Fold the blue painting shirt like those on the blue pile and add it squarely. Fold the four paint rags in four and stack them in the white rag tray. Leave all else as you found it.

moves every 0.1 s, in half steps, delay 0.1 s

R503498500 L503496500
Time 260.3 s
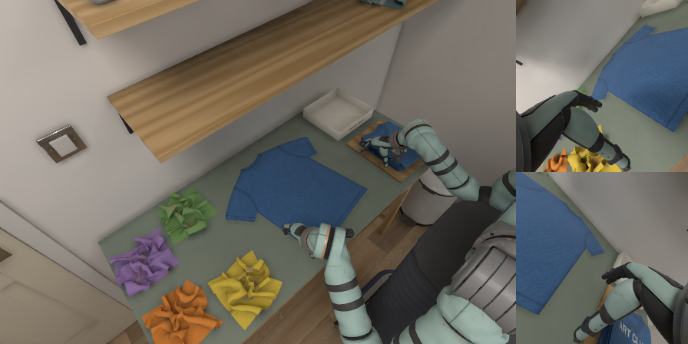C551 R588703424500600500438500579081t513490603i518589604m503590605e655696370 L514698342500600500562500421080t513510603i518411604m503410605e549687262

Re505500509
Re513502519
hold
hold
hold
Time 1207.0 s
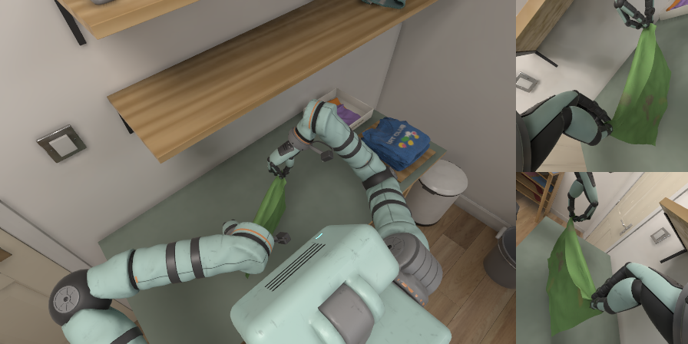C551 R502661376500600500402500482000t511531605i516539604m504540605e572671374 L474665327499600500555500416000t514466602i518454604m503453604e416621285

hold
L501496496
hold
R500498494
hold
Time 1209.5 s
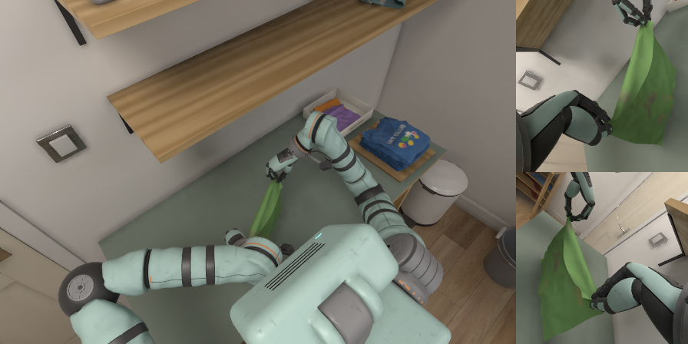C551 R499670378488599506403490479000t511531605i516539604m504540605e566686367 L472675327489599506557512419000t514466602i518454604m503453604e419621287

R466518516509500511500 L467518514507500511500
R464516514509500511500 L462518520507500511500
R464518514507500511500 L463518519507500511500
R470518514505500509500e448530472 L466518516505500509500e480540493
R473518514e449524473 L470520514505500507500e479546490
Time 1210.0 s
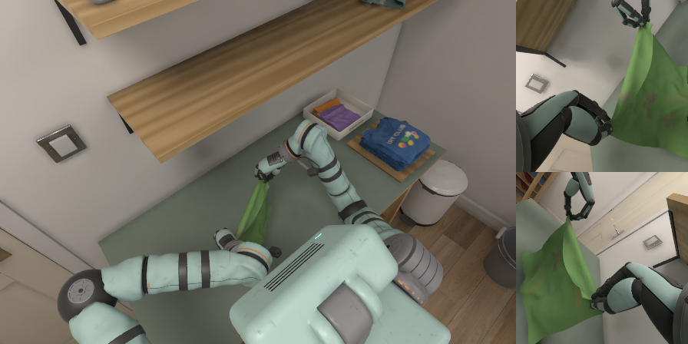C551 R489676383479597511404481478000t511531605i516539604m504540605e553696360 L462681333479597511555522419000t514466602i518454604m503453604e415628286

R471522512503500503500e455518476 L471522512e479544488
R471522512505500504500 L471524512503500503500e482544487
R471522512 L471524512502500504500e482544487
R471522512503500503500 L471524512502500504500e483544486
R474524512503500503500 L473524514503500503500e483552483
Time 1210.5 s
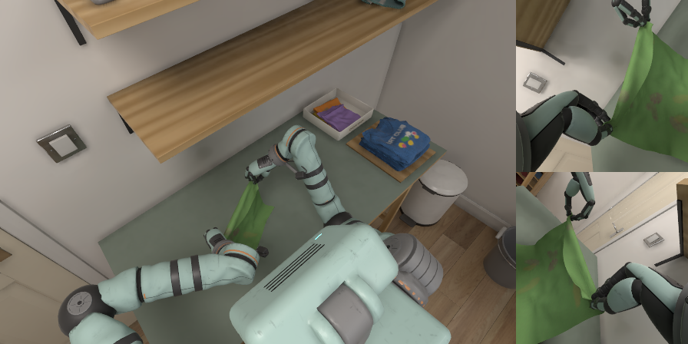C551 R481683388476596513405479477000t511531605i516538604m504540605e543700354 L454688337475596513554525420000t514466602i518454604m503453604e410639283

R474524512503502503500 L473524514503500503500e486550483
R474524512503502503500e479508485 L474526512503500503500
R474522515e493502496 L476524513
R476522516e490498499 L474524515
R474522515498500499500e484494497 L473524517498500499500
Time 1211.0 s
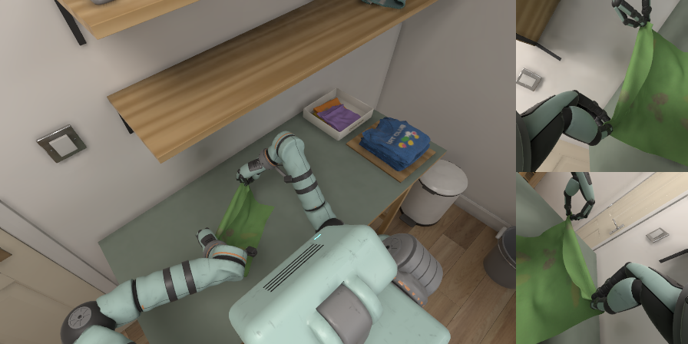C551 R473691392474596514405478477000t511531605i516538604m504540605e538701350 L446696341474595514554527420000t514466602i518454604m503453604e407649278

R474524515498500496500e489490504 L473524517498500496500
R473522517498500496500e497488513 L474522515500500494500
R475522518498500496500e493488512 L476522516500500494500
R477522518498500496500 L475524518497500495500
R476522516498500496500 L475524518497500495500
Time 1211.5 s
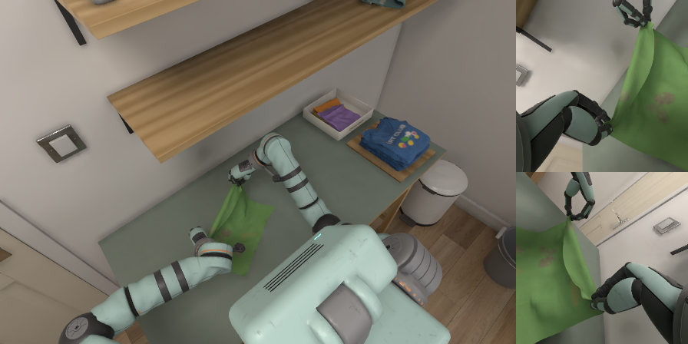C551 R466698397478597512404482477000t511531605i516539604m504540605e535698352 L438703347478597512555522420000t514466602i518454604m503453604e405653275

R477522515498500496500 L477522515498500496500
R480516515500500497500 L480518515498500496500
R485512511500502497500 L484512510
R492508506500502497500 L491508505500500497500
R500504500498500496500 L502504501498500496500
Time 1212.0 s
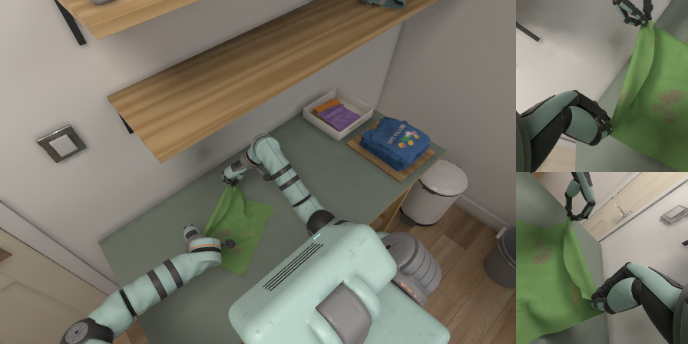C551 R461704401482598510404485478000t511531605i516539604m504540605e531695353 L433709350482598510556519419000t514466602i518454604m503453604e404656273

R508500496498500496500 L510500498498500496500
R518500494495500493500 L514500496496500492500
R522502492495500491500 L519500493493500489500
R525504489495500488500 L521500491493500489500
R529504488493500486500 L522500490493500486500
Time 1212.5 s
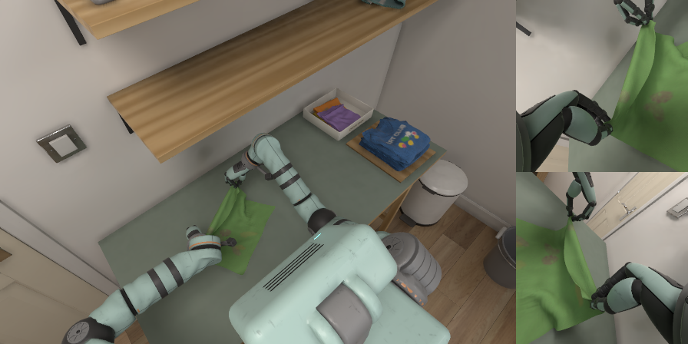C551 R465705400490599506403491479000t511531605i516539604m504540605e533695354 L437710349489599506557511419000t514466602i518454604m503453604e405656274

R527502486492500488500 L523500488493500486500
R523502488492500488500 L522498490493500489500
R519502490495500491500 L516498493495500491500
R515500492497500495500 L511498493497500495500
R508498494498500496500 L505498494
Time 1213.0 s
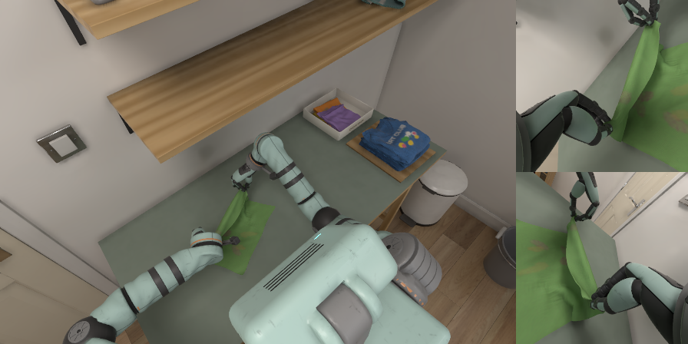C551 R471707397499600501402499479000t511531605i516539604m504540605e536696356 L442711347499600500558501419000t514466602i518454604m503453604e405656274

Re491498498 L503498497498500499500m500502500
hold
R501496498 Li499506498
Lt500493498
hold
Lm501503499
Li500507498
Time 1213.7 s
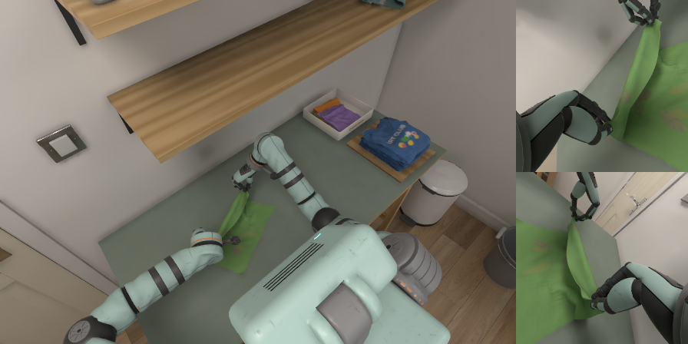C551 R472707397500600500402500479000t511531605i516539604m504540605e536696355 L443711347500600500558500419000t514466603i518454605m504454605e405656275

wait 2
Lt500492497
Li499507497
L503496497
R505500497 L505498497
R511506496500498500500 L508500496500496500500
R514510496 L511504496500492500500
R518512497500498500500 L514506496502492501500
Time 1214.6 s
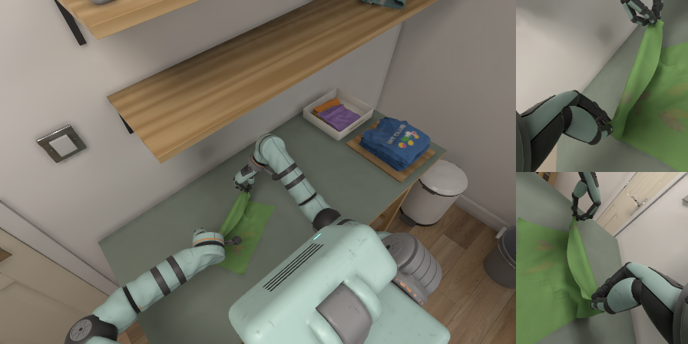C551 R473709397500600500402500478000t511531605i516539604m504540605e537697355 L444711347500600500560500420000t514466603i518454605m504454605e406657276

R521514497 L516508493502490501500
R522516495500498500500 L519508493500490500500
R524516494 L521510494500490500500
R524518494500498500500 L521510491500490500500
R524516494 L522512490500492500500
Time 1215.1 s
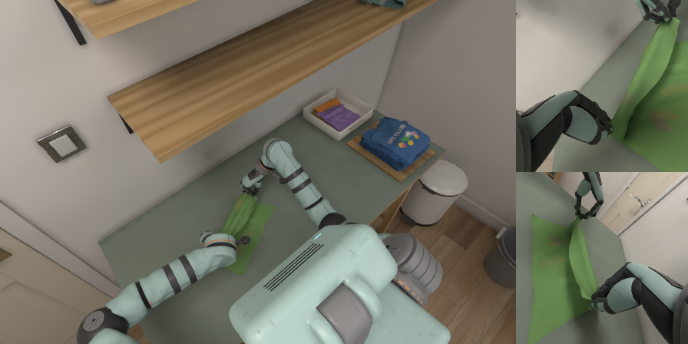C551 R479714396500600500403500476000t511531605i516539604m504541605e542701353 L449715346499600500568501426000t514466603i518454605m504454605e410659280

R524516494 L523514491
R524516494 L523514491500498500500
R524516494 L523514491500498500500
R522514492 L523514491500498500500
R519510493 L521512491500498500500
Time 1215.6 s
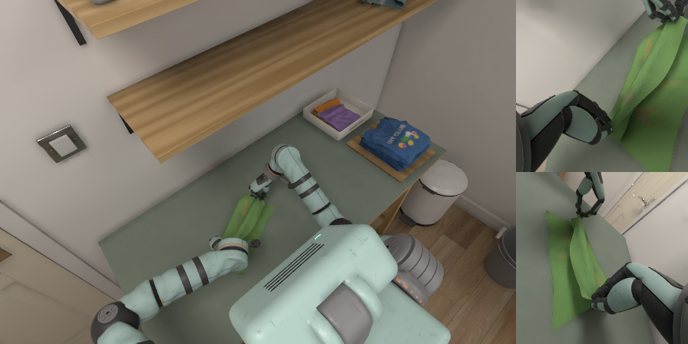C551 R486719395500600500403500476000t511531605i516539604m504541605e547705350 L456720344499600500570501428000t514466603i518454605m504454605e413662283

R515508494e502506491 L518508491500498500500
R509504495 L511504493
R504500495 L507502495
hold
hold
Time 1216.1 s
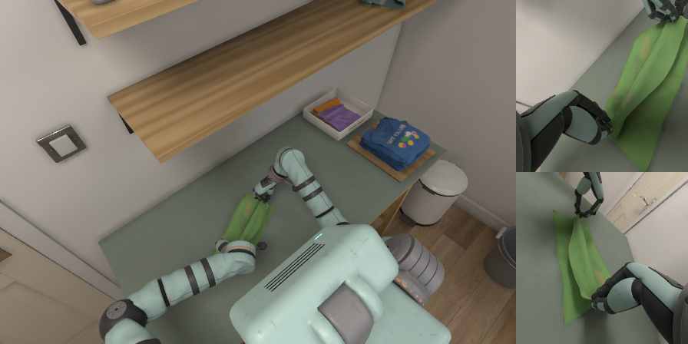C551 R488721394500600500403500476000t511531605i516539604m504541605e548706348 L459722343499600500570500429000t514466603i518454605m504454605e415664284

hold
hold
R504500498 L501496496501496498500
R507504498500498500500 L504498495501494498500
R508510496 L505502497500492500500
R508516496500498500500 L505506497499490502500
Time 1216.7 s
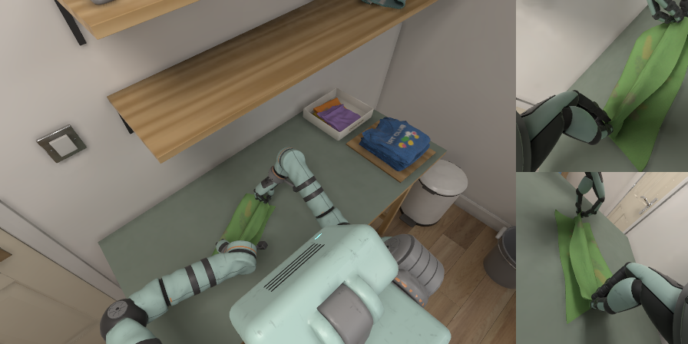C551 R489723394500600500403500475000t511531605i516539604m504541605e549706348 L459722343500600500573500432000t514466603i518454605m504454605e416664285

R504518498 L504510495500488500500
R503520500 L504516495502488501500
R501520498500500503500 L501522496502488501500e514510509
R500518497 L500526497502490501500
R501514498 L500524497502492501500
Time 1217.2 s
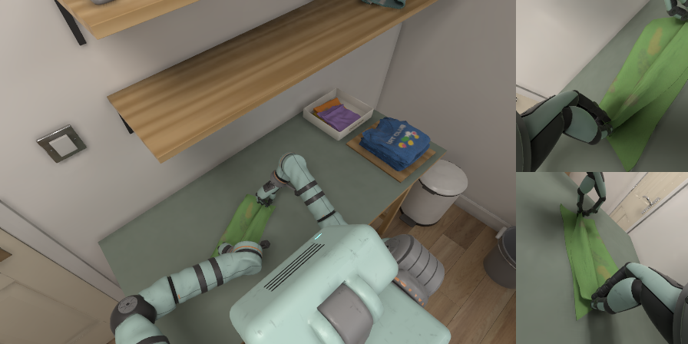C551 R490729394499600500403498475000t511531605i516539604m504541605e549708345 L460728343499600501580501440000t514466603i518454605m504454605e420667287

R501508498 L500518497502494501500
R500504497
L500504497
L500504497
hold
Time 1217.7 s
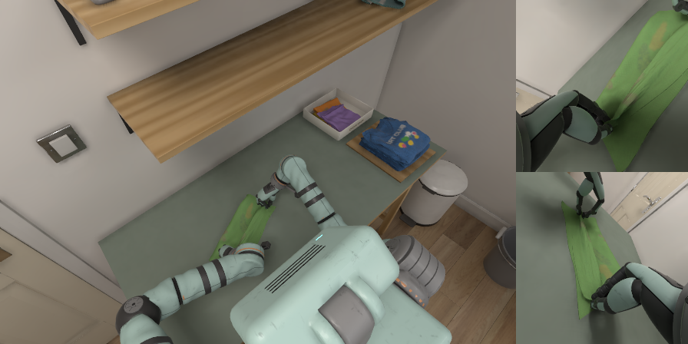C551 R490730394498600500403498475000t511530605i516538604m504540605e549709345 L460730343498600501582502443000t514466602i518454605m504454605e421668287

hold
L501500496
Rt503510497i501499500m499501500 L504500495t500499500i500502499m499499500
R503500500t502498499i502512502m499512501 L505500494t499510502i500491501m499490501
R506500500t502489499i501520501m500517501 L505500494t499518502i500484500m500486500
R506500500t502487499i500520501m500515500 L505500494t499519502i500483501m500484501
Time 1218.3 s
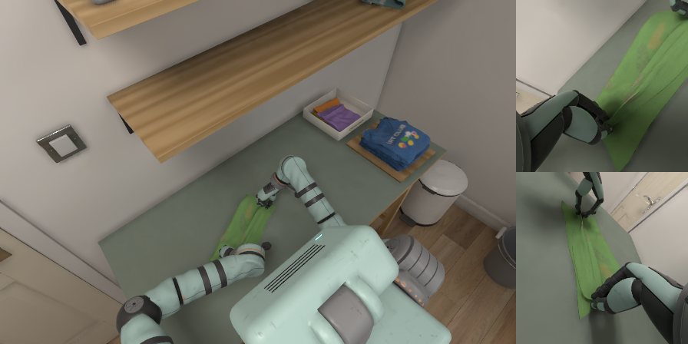C551 R490731394499600500403499475001t511530605i518543606m503546605e549709345 L461730342498600501582502442007t513470603i518450605m503450604e421669288

R506498500t501487500i500521499m501515500 Lt500512501i500485500m500485501
R504498498t500494500i500516498m500512500 L502498494t500505500i500489500m500488501
R504498498t500498500i500511497 L504500495
R504498498m500505500 L505500494m500494501
R504496498t500504500i500502501m500504500e494498498 L505498494
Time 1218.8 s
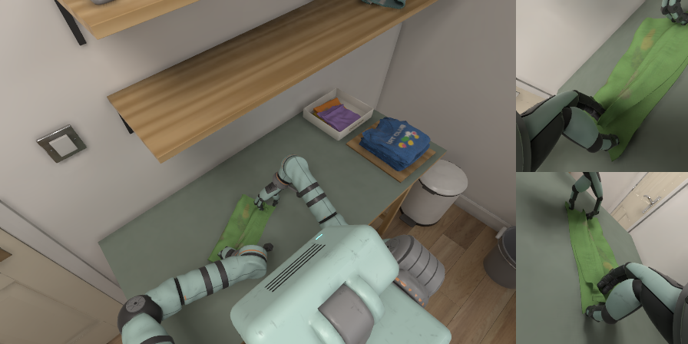C551 R492731395499600500403499475035t513518604i518566603m504564605e551709345 L462730342498600501582502443037t513483604i518432605m504435604e422669288

R506496500t500508499i500496502m500499500 L505498494t500498500
Rt501512498i500492501m500495500 Lt500492499i500505500m500502500
R506498500t501512497i500491500m500494500 L505500494t501487498i500509500m500505500
L505500494t501487497i500510499m500506499
Rt499490502i500499501m500498501 L504498495m500506499
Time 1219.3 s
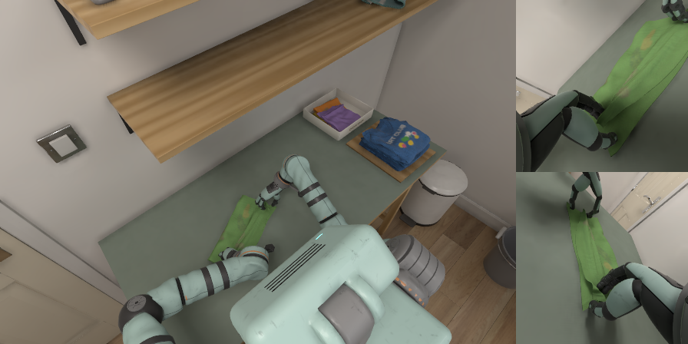C551 R493731395498600500403498475018t514530602i518560604m504562605e551709344 L463730341498600501582503443027t513475603i518437605m504434605e422669288

R501496498 Lt499511502i500499501m500502501
Rm500499501 Li500496501
Rm500498500 Li500495501
hold
hold
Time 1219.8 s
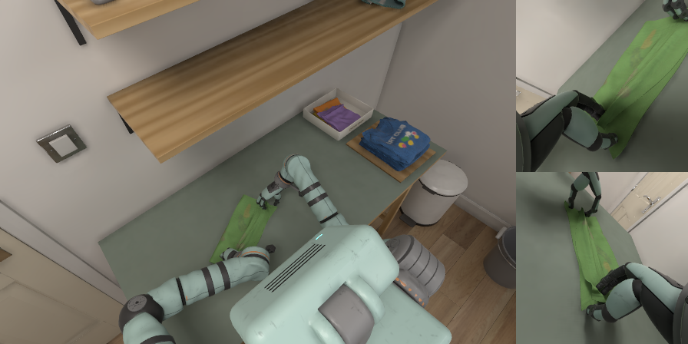C551 R493731395498600500403498475029t512519605i518560605m504560605e551709345 L463730341498600501582502442034t512483605i518437605m504437605e422669288

Li500498500
Lm499500501
Li500499500
R500496497 L501496498
R500492497 L500494497i500501500
R500488497 L498488499
R497484497 L496484499i500502500
R495482496m500501500 L494482500i500501500m501500500
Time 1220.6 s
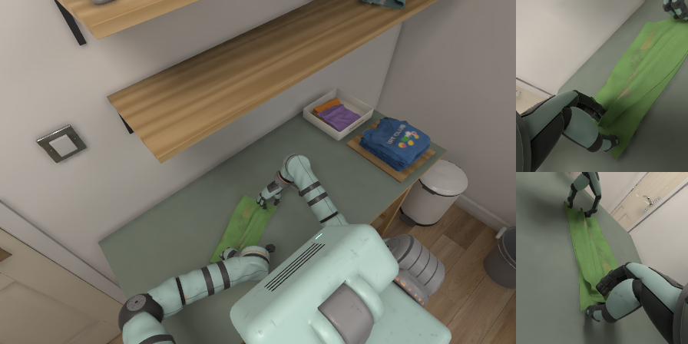C551 R493729395499600500403499475028t512519605i518560605m504559605e551708345 L463729341498600501582502442035t512484605i518436605m503437606e422668288

R495480496 L493484502m501500499
R495480496 L492484501
R495482496 L490484502
R495484496 L489486504
R495484496 L490488502
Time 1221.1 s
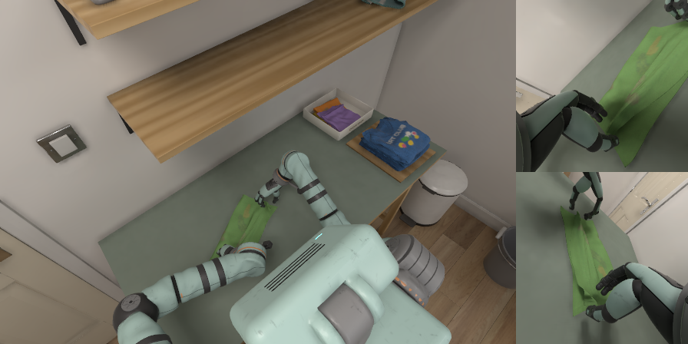C551 R492725395499600500403499475029t512519605i518560605m504560605e551707347 L461725342498600501582502442034t512484605i518437605m504437605e420665288

R495486496 L492492501
R497490497 L492494501
hold
R500496497
R500496497
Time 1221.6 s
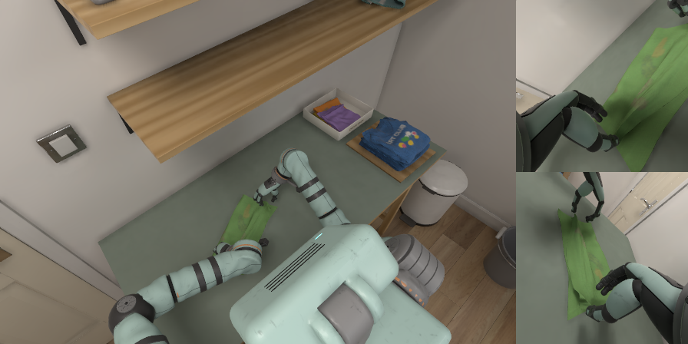C551 R491723394499600500403499475029t512519605i518560605m504560605e550707347 L459724343498600501582502442034t512484605i518437605m504437605e419665287

hold
R498496496 L501496498
R495492491500504500500 L499496502
R491486482500510500500 L496498505
R488480474500516500500e491512482 L495498509500500497500
R483474467500522500500 L494498513498500496500
R478472464501526498500 L493500515498498496500
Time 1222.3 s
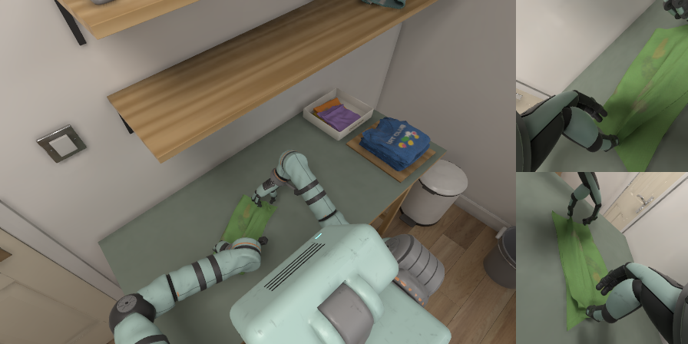C551 R488720390499600500401499484029t512519605i518560605m504560605e549709344 L458724345500600500582501442034t512484605i518437605m504437605e419665287

R480474462500528497500 L494500513498498496500
R482476462498530499500 L494500510497500497500
R484476463500530500500e499510483 L496502507497500497500
R486478464500528500500e508506491 L500504503
R488480464500528500500e506506492 L503506500
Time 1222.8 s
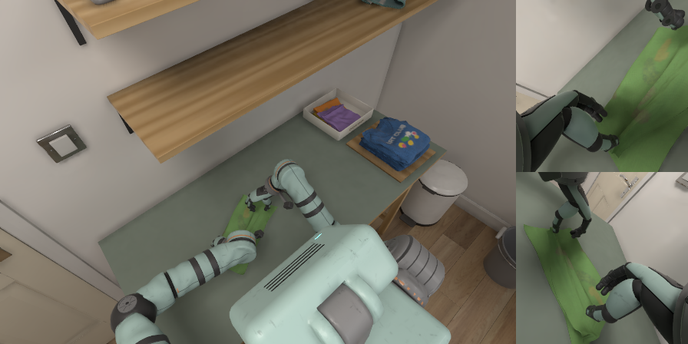C551 R483714381500600500401500512029t512519605i518560605m504560605e550712339 L457725348503600498582496443034t512484605i518437605m504437605e420666287

R490480465500528500500e508504494 L503508497502500501500
R491482467500528500500e510502498 L503512497503500503500
R494486469500526500500e504502495 L503512497
R496488473499524502500 L502512494502500501500
R497490479499518502500 L502510494502500501500
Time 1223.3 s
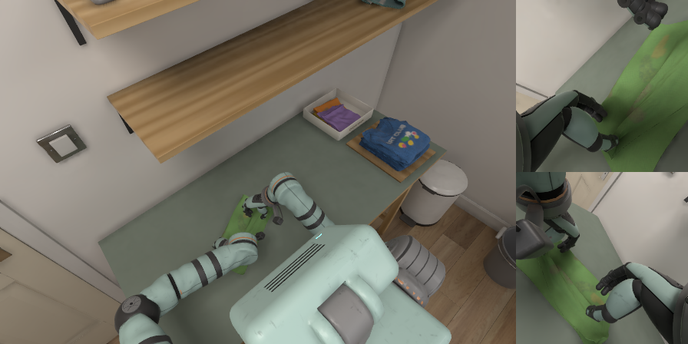C551 R481710372500600501407500538029t512519605i518560605m504560605e551714336 L457729348501600499582498443034t512484605i518437605m504437605e421668287

R499494486500512500500 L501506496
R499496492 L501502496t500501500
R500496497500502500500
hold
hold
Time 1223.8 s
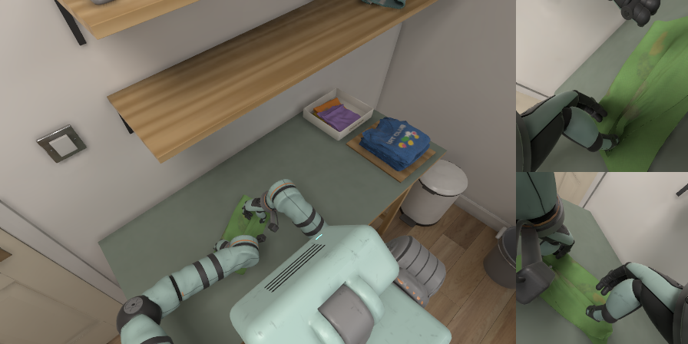C551 R481710370500600500411499545029t512519605i518560605m504560605e550714335 L458730348501600499582499443034t513483605i518437605m504437605e421669287

Lt499504500i500498500m500497500
Lt499511499i500492500m500492500
Lt499513499
Lt499512499i500494500
Li500496500m500496500
Lt500499501i500496500
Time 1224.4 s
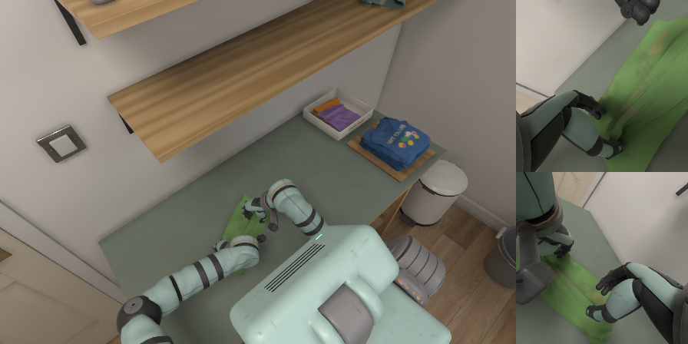C551 R481709370500600500411499545029t512519605i518560605m504560605e550714335 L458730348501600499582499443053t512496604i518430605m504430605e421669287

Lt500496501
L501500498
L504500495
hold
L504498495m499500501
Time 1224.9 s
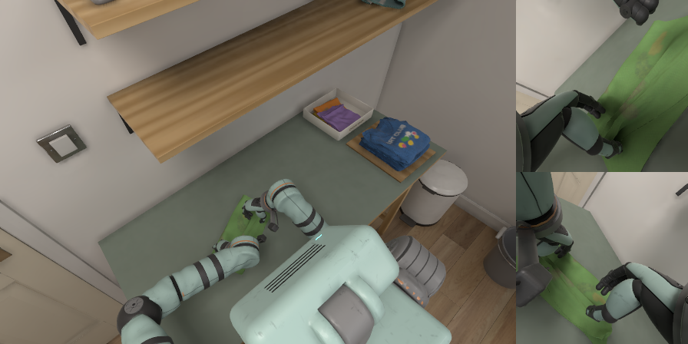C551 R481709370500600500411499545029t512519605i518560605m504560605e550714335 L458731347501600500582499443053t512493605i518427605m504427605e421669287

L505498494i500501500
L505500494
L505500494i500502500m500502500
L506500492m500503500
Lm500504500
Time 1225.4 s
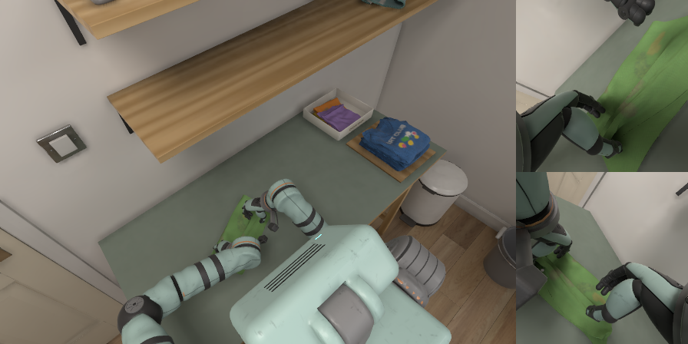C551 R481710370500600500411500545029t512519605i518560605m504560605e550714335 L459730347500600500582499443053t512493605i518428605m503426605e422669287

hold
Li500501500m500504500
hold
Lm500504500
hold
Rt500498500i500502500m500502500 L501496498t501498500i500503500m500504500
R501496496500504500500e503498505 L494482495t501496500i500505500m500505500
R501496496500506500500e507496511 L486468491t500495500i500505500m500505500
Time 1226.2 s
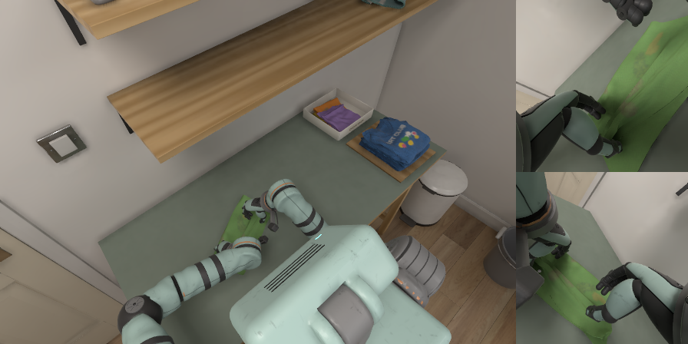C551 R481710370500600500411500546031t512517605i518561605m504562605e550714335 L458729346501600499582499443047t513491605i518431605m503432605e421668287

R496498492500510500500e504496508 L478460489500504500500t500495500i500505500m500505500
R491500489499516502500e500498503 L472458490500512500500t500496500i500505500m500505500
R486502486499518502500e493500496 L468466491500520500500t500496500m500503500
R483504483498520499500e492498501 L468474494502528501500t500499500i500501500m500501500
R482504485500522500500e496496507 L467478496503532500500t500494499i500504499m500502499
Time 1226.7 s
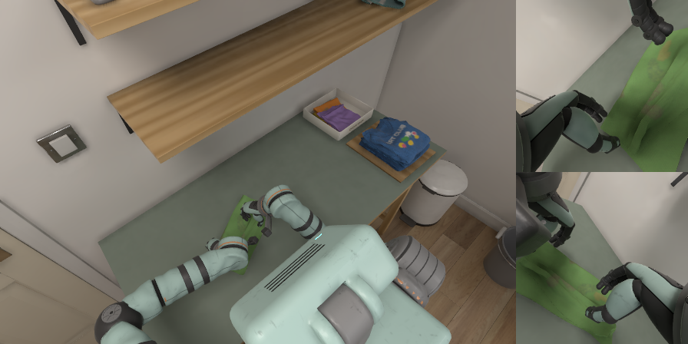C551 R478711367499600499419500559033t512517605i518562605m504562605e550714336 L451720344501600500573500432035t513486605i518437605m503438605e411662281

R483502486499520502500e493498502 L466480497501530498500t500499500i500501500m500501500
R485502487499520502500e490496502 L469482500500530500500t500495500i500504500m500502500
R483502489499520502500e491494508 L470484501500532500500t500501500i500499500m500499500
R483502489499520502500e486496504 L471488504500532500500m500499500
R483504489499522502500e485496503 L472490505503532500500t500501500
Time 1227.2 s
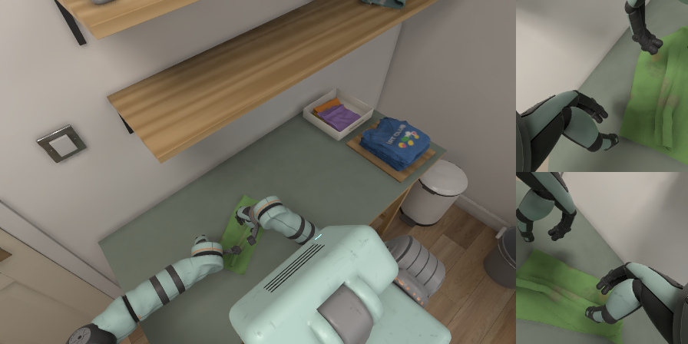C551 R473712364498600498432500574033t512517605i518562605m504562605e548713336 L442716345501600500549500413032t513483604i518439605m503438605e403659270

R481502489500522503500e487492510 L474492507503532500500
R481502489500520503500e486490514 L477494509500530500500
R482504490500520500500e484490513 L480496512500530500500
R481502492500520500500e480488512 L481496513500532497500
R481502492499520502500e479488509 L480496515500532497500
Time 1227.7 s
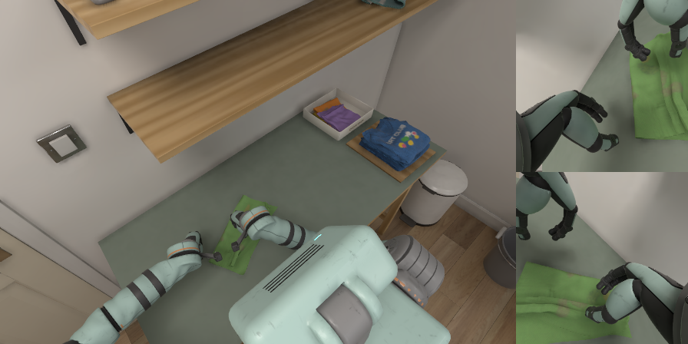C551 R467714361497600499449500586033t512517605i518562605m504562605e543711339 L435716348502600500521500402032t513483604i518438605m503438605e399657264

R481502489499520502500e479490509 L482496516501532498500
R482502490499522502500e478490508 L480498517501532498500
R481502492499522502500e476488506 L480498517500532500500
R481502492499520502500e475490502 L480496517500532500500
R482502493502520501500e471494491 L482496519500532500500
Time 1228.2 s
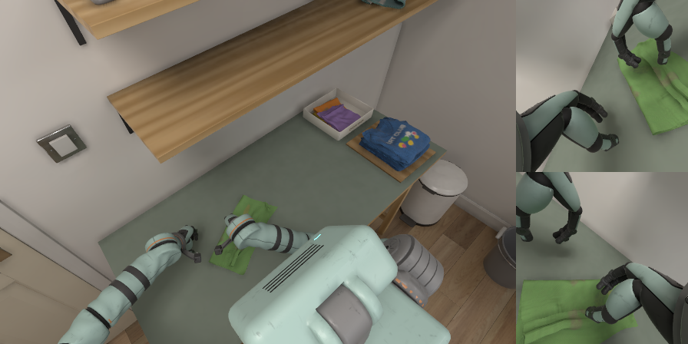C551 R462715359495600498467500594033t512517605i518562605m504562605e537708339 L429716353503600499491500400032t513483604i518438605m503438605e398654263

R482502493502520501500e469498481 L482496519501532498500
R481502492500520500500e465496479 L482496519501530498500
R481502492500522500500e465496479 L485498518498530499500
R481500492500522500500 L487498518500532500500
R482502493499520502500 L492498519500532500500
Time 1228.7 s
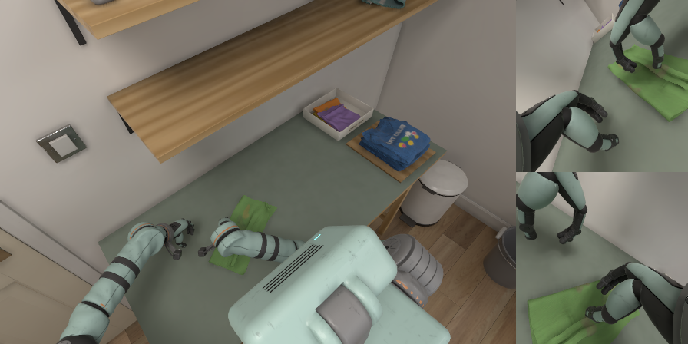C551 R456717357495600499487500599033t512517605i518562605m504562605e527708332 L424716358505600498462500408032t513483604i518438605m503438605e401657268

R481502495500520503500 L495500519500532500500
R481500495502520501500e471486491 L499502520500532500500
R481500495500520500500e470482498 L502504523500532500500
R483502496500520500500e472482500 L505504522500530500500
R484500497502518501500e476484498 L507504519502526501500
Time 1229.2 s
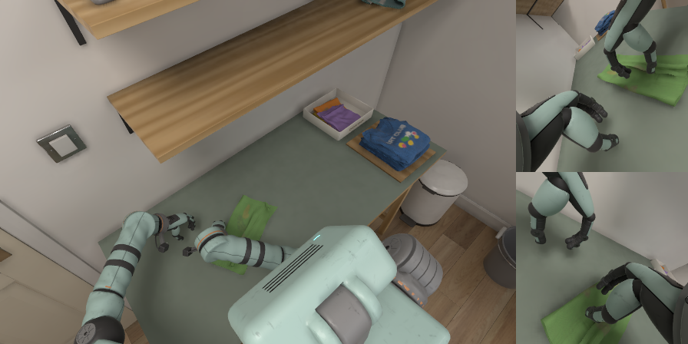C551 R450718356495600500507500600033t512517605i518562605m504562605e519705328 L423717364505600496436500423032t513483604i518438605m503438605e409662278

R487498497502512501500e482486500 L507502516502518501500
R493498496500508500500e486488504 L507500511499512502500
L505498504499508502500
R501496498
hold
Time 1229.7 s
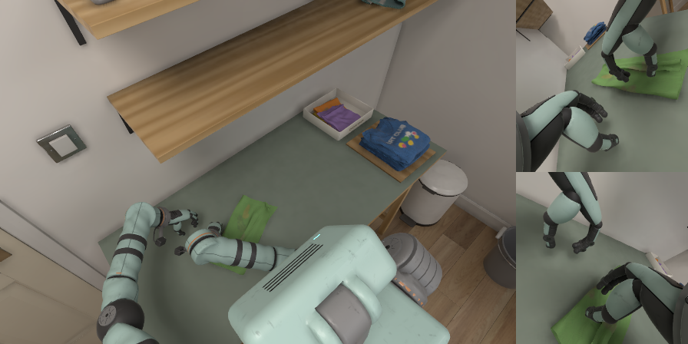C551 R448718356495600501514500599033t512517605i518562605m504562605e516703328 L424718367504600495428500431032t513483604i518438605m503438605e415663284

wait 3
R504498501
hold
hold
R503496500
hold
hold
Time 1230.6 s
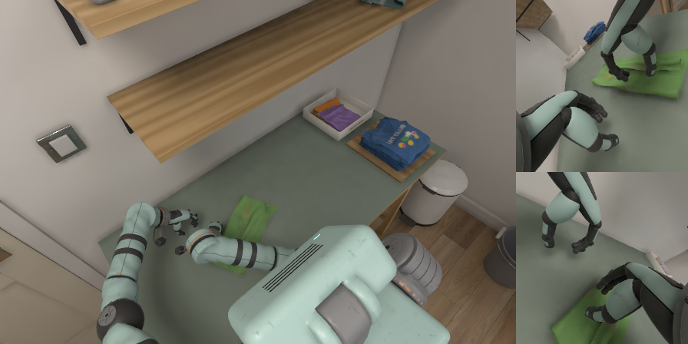C551 R448718356495600501514500599033t512517605i518562605m504562605e517703328 L424718367504600495428500431032t513483604i518438605m503438605e415663284

B500497500
B500487500
B500473500
B501460501
B501451501
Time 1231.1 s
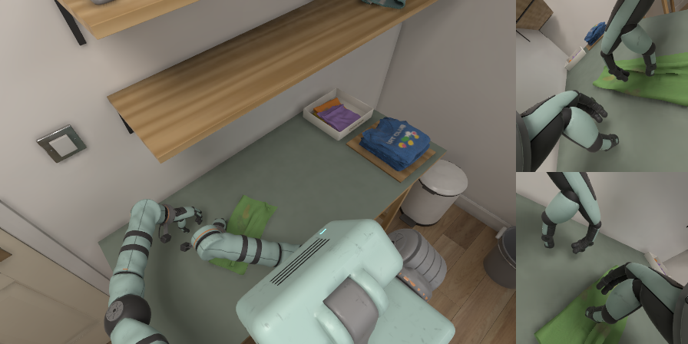C551 R456718362495600501514499599033t512517605i518562605m504562605e525703335 L431718373504600496428500431032t513483604i518438605m503438605e423663291

B501444500
B501441500
B501441501
B500445501
B500452500
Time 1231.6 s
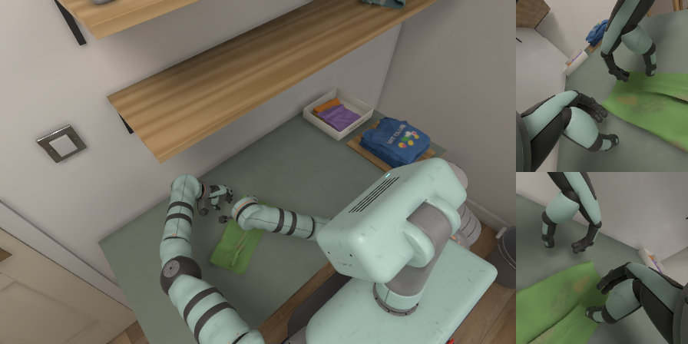C551 R481718383494600501513500599033t512517605i518562605m504562605e549703355 L456718394504600495428500431032t513483604i518438605m503438605e447663310

B500463500
B500476500
B500490500
hold
hold
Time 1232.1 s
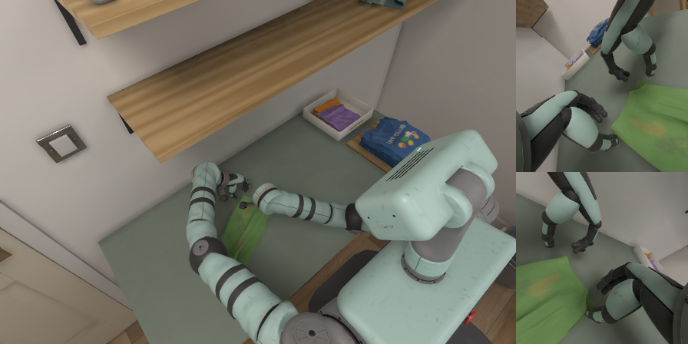C551 R490718390494600501513500599033t512517605i518562605m504562605e558703362 L465718401504600495428500431032t513483604i518438605m503438605e456663317

hold
hold
hold
hold
hold
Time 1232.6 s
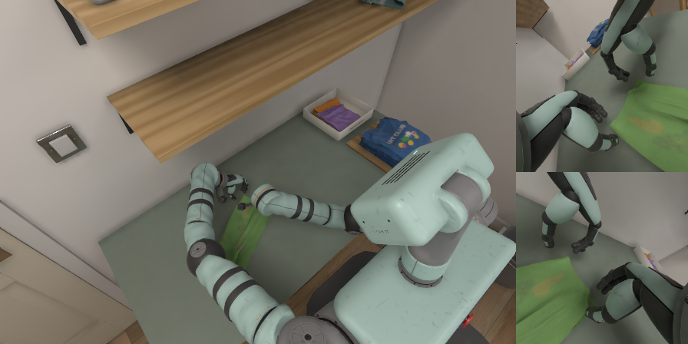C551 R490718390494600501513500599033t512517605i518562605m504562605e558703362 L465718401504600495428500431032t513483604i518438605m503438605e456663317

hold
R501500498 L503500497
R503506500e504496517 L507506498
R503512500e508496522 L510512498
R501516498502500501500e508496522 L508516496
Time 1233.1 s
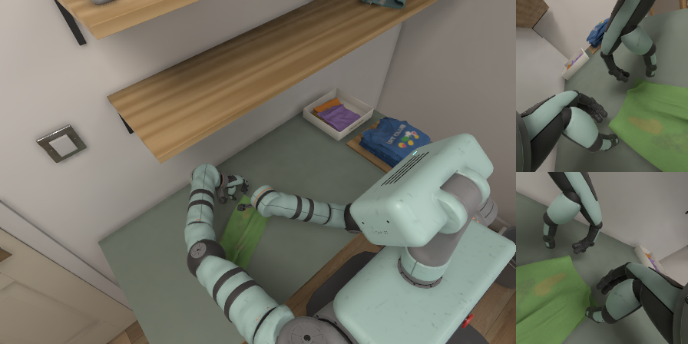C551 R489720389495600501513500599033t512517605i518562605m504562605e559703364 L466720400504600495428500431032t513483604i518438605m503438605e457664317

R501520498e508498515 L508520496501500498500
R501522498e508500509 L508524496
R501522498502498501500 L507524498
R503522497 L504522498
R503520500 L504520498
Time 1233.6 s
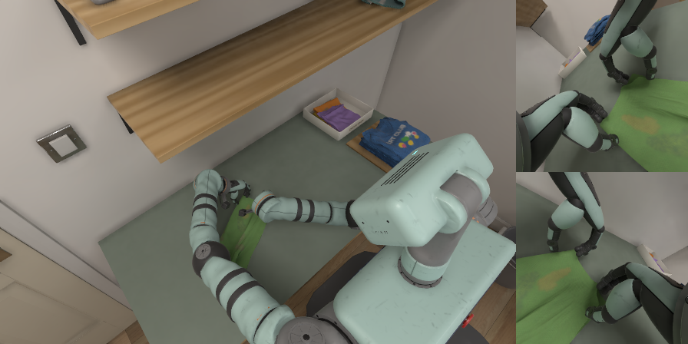C551 R489727389494600503513498599033t512517605i518562605m504562605e562703366 L467727400505600496428501431032t513483604i518438605m503438605e459668318

R503518500500500500500 L504518495
R501512498 L501514496500498500500
R500508497 L503508497
R501502498500500500500 L503504497
R501502498t501499500 Lm500499501
